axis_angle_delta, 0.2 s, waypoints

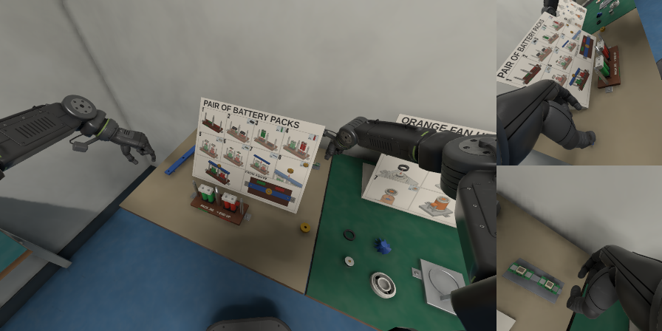R 660 -349 57, -6 23 -97, 87 -47 -17, 7, tips 14 26 91, 15 53 91, 5 37 63, -8 34 56, -18 33 50. L 586 297 156, 0 0 -100, -15 99 0, 25, tips 13 -14 104, 13 -66 105, 5 -37 62, -9 -33 55, -18 -33 50. Base. Camera 135 -5 601, 67 -4 -74, -7 -100 0

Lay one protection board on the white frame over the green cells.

right position: 0.7 2.6 -1.3; rotation: -0.19 -0.37 0.91 1.7; thumb: 0.0 0.0 0.0; index: -0.1 0.0 -0.1; middle: 0.1 0.0 0.0; ring: 0.0 0.0 0.0; little: 0.0 0.0 0.0
left position: 0.0 0.0 0.0; rotation: 0.76 -0.02 0.65 0.4; gripper: 2.5; thumb: 0.0 0.0 0.0; index: 0.0 0.0 0.0; middle: 0.0 0.0 -0.1; ring: 0.0 0.0 0.0; little: 0.0 0.0 -0.1
base: 0.0 0.0 0.0
